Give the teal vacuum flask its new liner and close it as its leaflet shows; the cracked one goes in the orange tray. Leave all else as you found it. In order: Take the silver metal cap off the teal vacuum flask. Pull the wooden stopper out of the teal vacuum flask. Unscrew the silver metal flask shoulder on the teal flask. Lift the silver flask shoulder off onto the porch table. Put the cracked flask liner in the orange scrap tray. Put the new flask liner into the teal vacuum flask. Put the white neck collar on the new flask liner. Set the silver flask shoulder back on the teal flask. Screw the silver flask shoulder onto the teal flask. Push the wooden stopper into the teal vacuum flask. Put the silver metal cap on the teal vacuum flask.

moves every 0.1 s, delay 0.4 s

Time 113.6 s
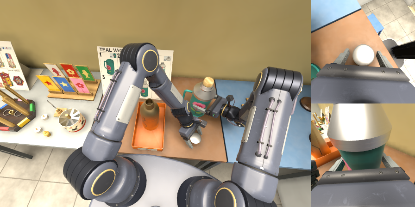C558 R556677366427527563565500576103e580586316 L549697313543583465437500422084e484580335 E513558

L500499499500500500460
L499499499500500500460
hold
L499500500500500500460
L500500499500500500460
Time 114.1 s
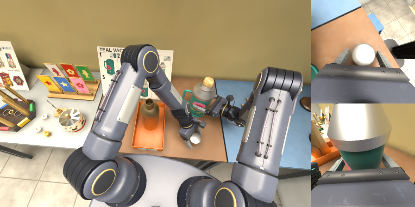C558 R556677366427527563565500576103e580586316 L549698313543583465437500422084e484582336 E513558

L500500499501500500490
L500500499500500500490
L499500499500500500490
hold
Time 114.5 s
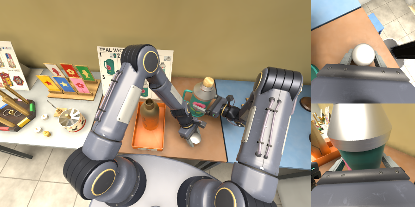C558 R556677366427527563565500576103e580586316 L549698313543583465437499422059e484582336 E513558

hold
hold
hold
L499484500500499500500
